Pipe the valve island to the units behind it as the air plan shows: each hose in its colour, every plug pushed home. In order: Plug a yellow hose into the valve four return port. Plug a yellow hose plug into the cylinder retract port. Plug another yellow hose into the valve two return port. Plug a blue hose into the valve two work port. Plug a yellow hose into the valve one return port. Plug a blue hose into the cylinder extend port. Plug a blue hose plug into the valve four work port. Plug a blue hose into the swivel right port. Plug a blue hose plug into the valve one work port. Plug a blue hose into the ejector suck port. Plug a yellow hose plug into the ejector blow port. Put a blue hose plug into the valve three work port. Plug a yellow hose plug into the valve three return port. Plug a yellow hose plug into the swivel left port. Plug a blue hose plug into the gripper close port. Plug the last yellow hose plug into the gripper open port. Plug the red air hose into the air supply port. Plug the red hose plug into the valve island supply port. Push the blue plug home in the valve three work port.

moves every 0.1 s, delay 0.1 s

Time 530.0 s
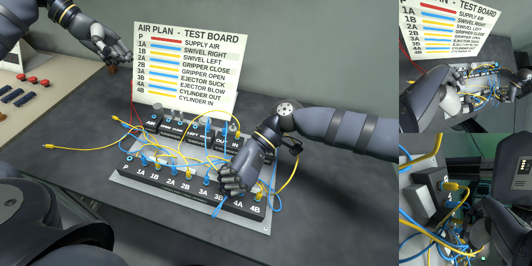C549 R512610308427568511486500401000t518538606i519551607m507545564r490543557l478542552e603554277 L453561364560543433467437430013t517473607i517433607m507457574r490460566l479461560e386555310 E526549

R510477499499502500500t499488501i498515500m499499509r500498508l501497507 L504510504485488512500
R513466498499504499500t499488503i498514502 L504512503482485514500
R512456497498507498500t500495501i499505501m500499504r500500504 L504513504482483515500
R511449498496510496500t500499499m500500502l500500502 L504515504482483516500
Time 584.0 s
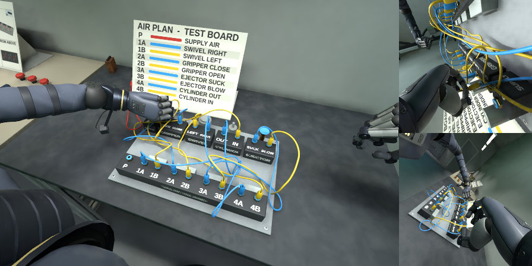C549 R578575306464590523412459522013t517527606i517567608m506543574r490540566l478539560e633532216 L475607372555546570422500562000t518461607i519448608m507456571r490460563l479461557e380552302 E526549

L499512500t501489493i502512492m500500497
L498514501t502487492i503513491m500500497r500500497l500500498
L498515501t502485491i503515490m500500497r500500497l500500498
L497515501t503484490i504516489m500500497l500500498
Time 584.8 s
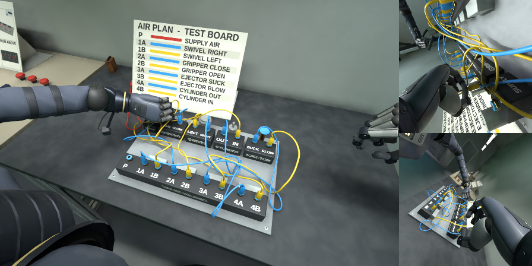C549 R578575306464590523412459522013t517527606i517567608m506543574r490540566l478539560e633532216 L476608372556545570422500563000t517461606i519448607m507456564r491459557l479460552e381552304 E526549

hold
Re501495501 Lr500499499l500499499e502491504
L499499501r500499499
L499494501r500498499
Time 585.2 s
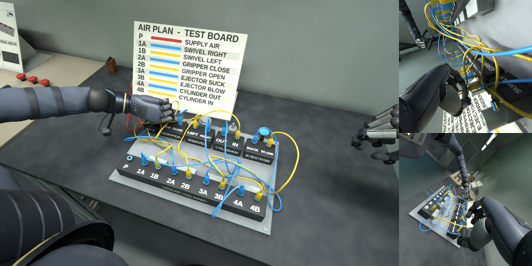C549 R578577306464590523412459522013t517527606i517567608m506543574r490540566l478539560e633533216 L476610372556545570422500563000t517461606i519449607m507455563r490458556l478458551e381553304 E526549

L500491501
L501491501
L501493501
hold
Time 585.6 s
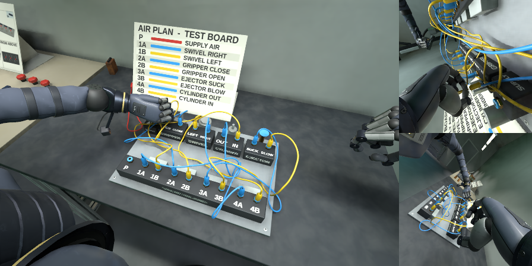C549 R578577306464590523412459523013t517527606i517567608m506543574r490540566l478539560e633533216 L476608372556545570422500563000t517461606i519449608m507455563r490457556l478458551e381552303 E526549

hold
L500501499t503486491i503513491m500500499
Lt502490494i502510494r500500499
Lt502491495i502509495
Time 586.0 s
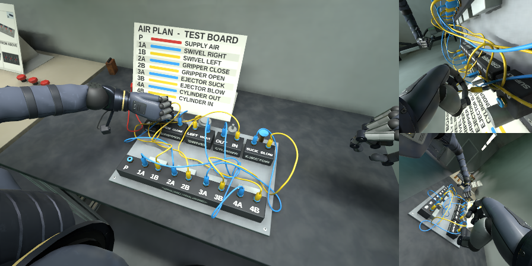C549 R578577306464590523412459522013t517527606i517567608m506543574r490540566l478539560e633533216 L476607372556545570422500563000t516461607i519449608m507455562r490457556l478458551e381552303 E526549

hold
Li502509494
hold
L500499500
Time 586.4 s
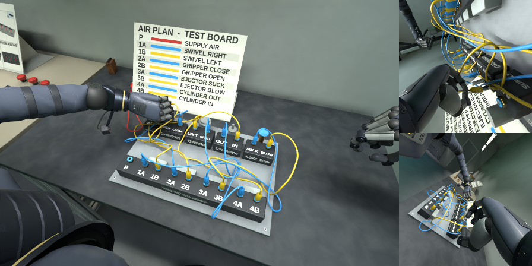C549 R578577306464590523412459522013t517527606i517567608m506543574r490540566l478539560e633533216 L476607372556545570422500563000t516461607i519449608m507455562r490457555l478458550e381552303 E526549

L500495500r500500501
L500491499
L501491497
L503493496m500500501
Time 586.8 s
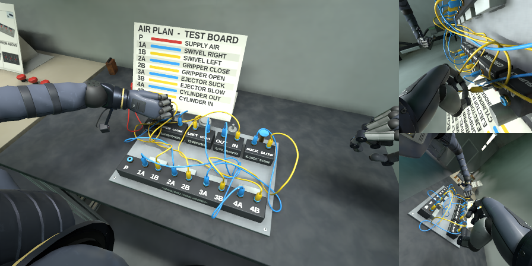C549 R578577306464590523412459522013t517527606i517567608m506543574r490540566l478539560e633533216 L476604372556545570422500563000t516461607i519449608m507455562r490457556l478458551e380552302 E526549

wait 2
L500500500
hold
L500499499
L502499495
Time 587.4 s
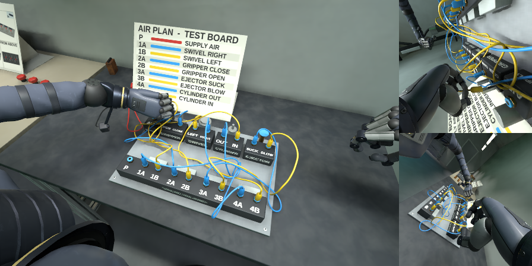C549 R578577306464590523412459522013t517527606i517567608m506543574r490540566l478539560e633533216 L476603371556545570422500563000t516461607i519449608m507455563r490457556l478458551e380553301 E526549

L503500492
L503501492
L502501494
L501503497
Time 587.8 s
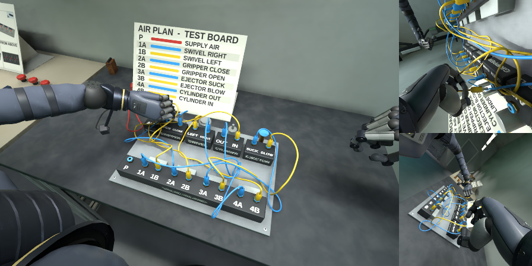C549 R578577306464590523412459522013t517527606i517567608m506543574r490540566l478539560e633533216 L477603369556545570422500562000t516461607i519449608m507455563r490457556l478458551e379553300 E526549

L500505500
L499504501
hold
hold
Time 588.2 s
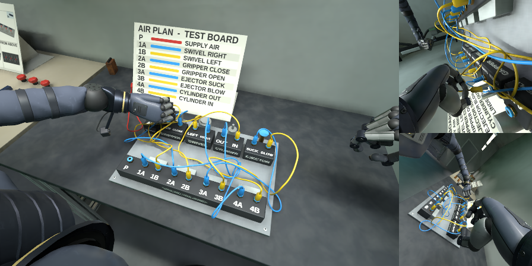C549 R578577306464590523412459522013t517527606i517567608m506543574r490540566l478539560e633533216 L477605368556545570422500563000t516461607i519449608m507455563r490457556l478458551e379553300 E526549

hold
L499501500
L498502500
L498503500
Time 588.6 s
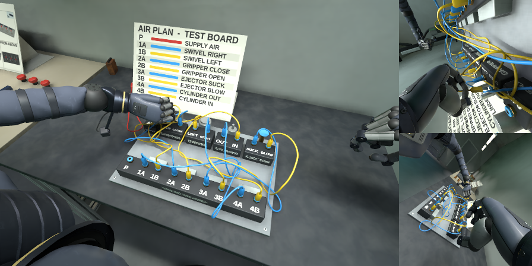C549 R578577306464590523412459522013t517527606i517567608m506543574r490540566l478539560e633533216 L477605368556545570422500563000t516461607i519449608m507455563r490457556l478458551e379553300 E526549

L499503500
L500503501
L499503501
L498502503
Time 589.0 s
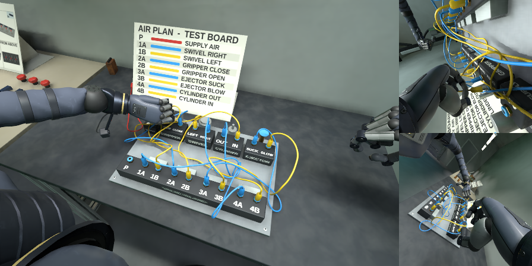C549 R578577306464590523412459522013t517527606i517567608m506543574r490540566l478539560e633533216 L477606368556545570422500563000t516461607i519449608m507455563r490457556l478458551e379553300 E526549

L497501505
L497501506t502489493i502510493
L497501506t503487492i503512492
Lt503486491i503513491
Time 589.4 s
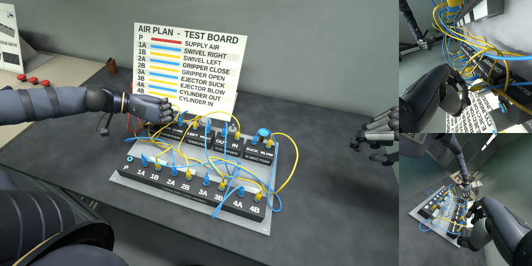C549 R578577306464590523412459522013t517527606i517567608m506543574r490540566l478539560e633533216 L476607370556545570422500563000t516461607i519449608m507455563r490457556l478458551e380553301 E526549

Lt503484489i503515489
Lt504482488i504516488
Lt504481487i504517487
hold
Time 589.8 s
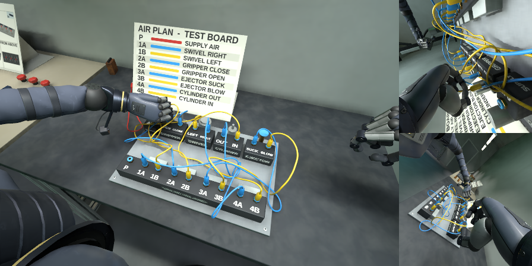C549 R578577306464590523412459522013t517527606i517567608m506543574r490540566l478539560e633533216 L475607371556545570422500563000t516461607i519450608m507455563r490457556l478458551e380553302 E526549

L501500498t504482488i504516488
L503500495t504481487i504517487
L503499494
L503498494t503484490i503514490m500500499r500500499
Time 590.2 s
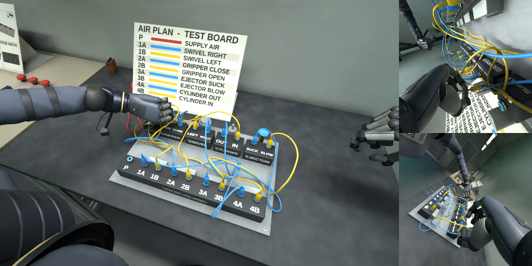C549 R578577306464590523412459522013t517527606i517567608m506543574r490540566l478539560e633533216 L476607370556545570422500563000t516461607i519450608m507455563r490457556l478458551e380553301 E526549

L503497495t502489493i502510493
L502496498t502490494i502509494
L499497502
L498499504
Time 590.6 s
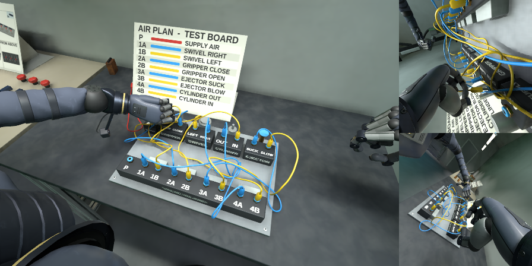C549 R578577306464590523412459522013t517527606i517567608m506543574r490540566l478539560e633533216 L477606368556545570422500563000t517462607i519450608m507455562r490457555l478458550e379553300 E526549

L497500505
L497501506
L497501505m500500501
L498500504
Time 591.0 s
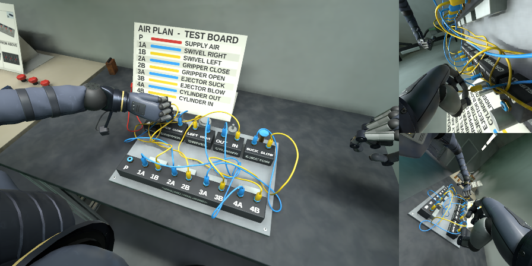C549 R578577306464590523412459522013t517527606i517567608m506543574r490540566l478539560e633533216 L476606370556545570422500563000t516462607i519450608m507455562r490457555l478458550e379553301 E526549

L499500501
L501499497
L503499494
L504498493
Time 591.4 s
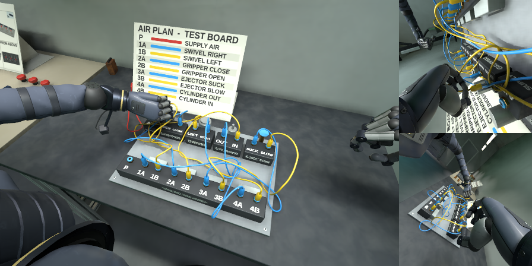C549 R578577306464590523412459522013t517527606i517567608m506543574r490540566l478539560e633533216 L476606371556545570422500563000t516462607i519450608m507455563r490457555l478458550e379553301 E526549

L503499494
L502499495
hold
hold
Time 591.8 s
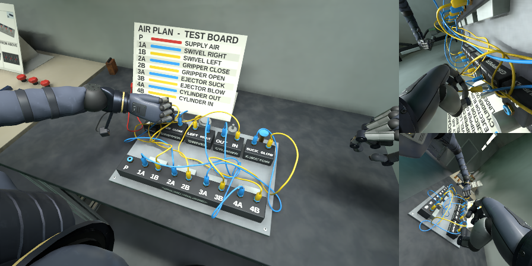C549 R578577306464590523412459522013t517527606i517567608m506543574r490540566l478539560e633533216 L477605368556545570422500563000t516462607i519450608m507455563r490457555l478458550e379554300 E526549

hold
hold
L501497499
L501495499
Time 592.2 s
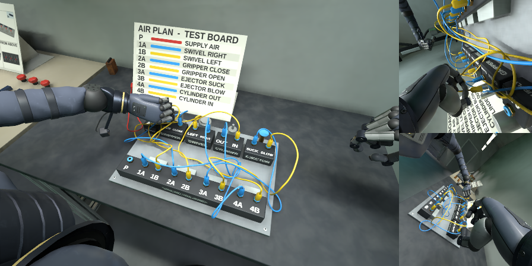C549 R578577306464590523412459522013t517527606i517567608m506543574r490540566l478539560e633533216 L477605368556545570422500563000t516462607i519450608m507455563r490457555l478458550e379554300 E526549

L500494501
L499495503
L497497506
L496499508
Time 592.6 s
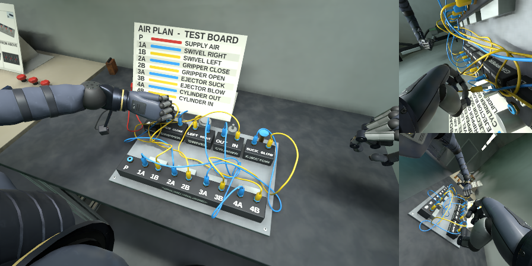C549 R578577306464590523412459522013t517527606i517567608m506543574r490540566l478539560e633533216 L477603368556545570422500563000t516462607i519450608m507455563r490457555l478458550e379554299 E526549

L496502508
L497504506
L498507504
L499508502
